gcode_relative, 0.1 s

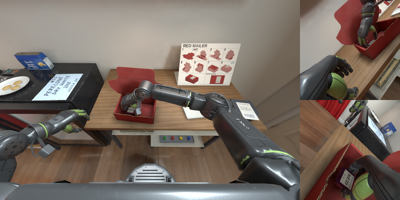R 458 121 857, 14 -4 -99, 14 99 -2, 45, tips 15 15 124, 21 76 125, 4 76 125, -13 75 121, -27 72 109. L 324 327 926, 27 -10 -96, -89 36 -29, 40, tips 14 -20 124, 21 -75 125, 4 -75 125, -13 -75 122, -28 -77 109. Base. Head 0 50. Camera 98 2 1378, 64 0 -77, 0 -100 0

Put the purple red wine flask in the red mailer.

T1 G91 G1 X0.4 Y0.0 Z-5.7 A0.0 B0.0 C0.0 S30.8
T2 G91 G1 X0.0 Y0.0 Z0.0 A0.0 B0.0 C0.0 S40.4
